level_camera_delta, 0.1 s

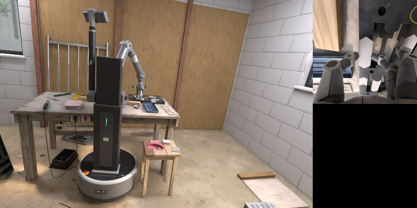R -137 538 2044, 6 100 1, -18 0 98, 33, tips 0 -29 176, 30 95 176, 0 27 178, -30 94 176. Base. Camera 600, 3 28 96, 99 -11 0

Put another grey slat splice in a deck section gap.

R501505501499500506485t500510497i500500500m500485495r500500500 B500500500
